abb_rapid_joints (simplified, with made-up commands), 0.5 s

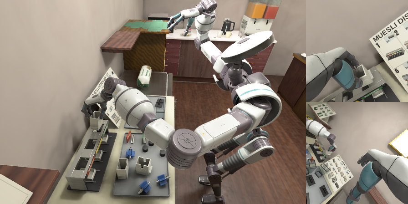R joints 131 74 -34 128 -84 92 -155, 462 -305 567, 48 -1 -88, 78 46 42, 119, tips 21 -14 152, 30 130 154, 6 130 155. L joints 122 42 -83 89 58 -72 48, 916 205 217, 12 6 -99, -99 1 -12, 39, tips 21 -28 153, 34 -86 154, 9 -88 154. Torso joints 424. Base. Camera 536 927 867, 6 -80 -59, -100 -8 1
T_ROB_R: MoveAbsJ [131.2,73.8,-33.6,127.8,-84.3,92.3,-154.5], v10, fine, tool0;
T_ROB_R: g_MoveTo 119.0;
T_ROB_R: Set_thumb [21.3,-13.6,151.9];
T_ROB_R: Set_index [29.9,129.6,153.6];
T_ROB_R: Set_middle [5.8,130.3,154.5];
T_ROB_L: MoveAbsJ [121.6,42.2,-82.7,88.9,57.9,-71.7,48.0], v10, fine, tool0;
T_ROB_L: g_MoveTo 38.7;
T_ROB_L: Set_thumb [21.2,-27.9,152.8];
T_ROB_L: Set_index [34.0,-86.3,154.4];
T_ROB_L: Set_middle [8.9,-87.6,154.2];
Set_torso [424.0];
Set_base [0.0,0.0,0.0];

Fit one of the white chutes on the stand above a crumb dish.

T_ROB_R: Set_index [30.0,129.5,153.6];
T_ROB_R: Set_middle [5.7,130.2,154.5];
T_ROB_L: MoveAbsJ [121.5,42.3,-82.7,88.9,57.8,-71.6,48.0], v10, fine, tool0;
T_ROB_L: g_MoveTo 24.1;
T_ROB_L: Set_thumb [25.5,-66.9,139.5];
T_ROB_L: Set_index [31.6,-66.4,149.0];
T_ROB_L: Set_middle [7.8,-67.3,147.0];
Set_base [-0.2,-0.1,0.0];
